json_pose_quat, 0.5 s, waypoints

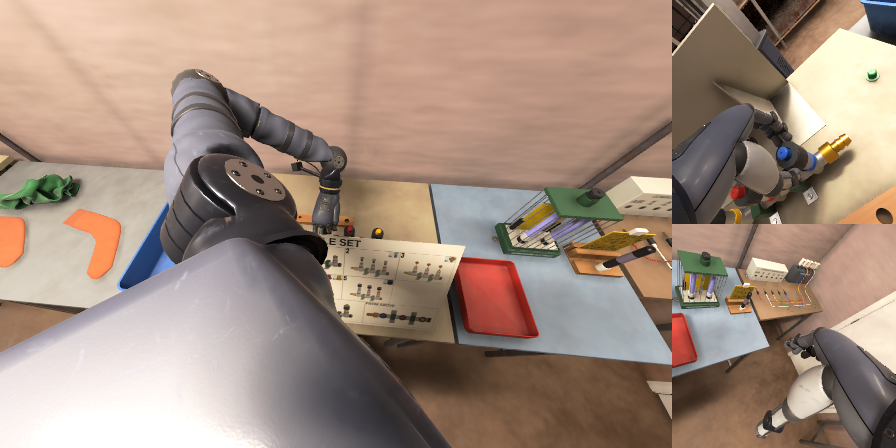R 476 -354 537, 0 0 -100, 100 0 0, 96, tips 15 -12 123, 21 106 124, 4 106 125, -13 107 122, -28 104 102. L 252 386 120, 0 0 -100, 72 69 0, 37, tips 15 -21 124, 24 -72 125, 7 -73 125, -10 -40 64, -22 -40 57. Base. Head 57 58. Camera 88 57 734, 29 44 -85, 83 -55 0
{"right": {"position": [0.476, -0.354, 0.537], "rotation": [0.001, -0.707, -0.707, 0.000], "gripper": 0.096, "thumb": [0.015, -0.012, 0.123], "index": [0.021, 0.106, 0.124], "middle": [0.004, 0.106, 0.125], "ring": [-0.013, 0.107, 0.122], "little": [-0.028, 0.104, 0.102]}, "left": {"position": [0.252, 0.386, 0.120], "rotation": [0.002, -0.392, -0.920, 0.000], "gripper": 0.037, "thumb": [0.015, -0.021, 0.124], "index": [0.024, -0.072, 0.125], "middle": [0.007, -0.073, 0.125], "ring": [-0.010, -0.040, 0.064], "little": [-0.022, -0.040, 0.057]}, "base": [0.000, 0.000, 0.000], "head": [0.987, 1.013]}

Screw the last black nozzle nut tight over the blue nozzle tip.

{"left": {"position": [0.251, 0.387, 0.120], "rotation": [-0.001, 0.103, -0.995, 0.000], "gripper": 0.036, "thumb": [0.016, -0.022, 0.124], "little": [-0.021, -0.040, 0.058]}}
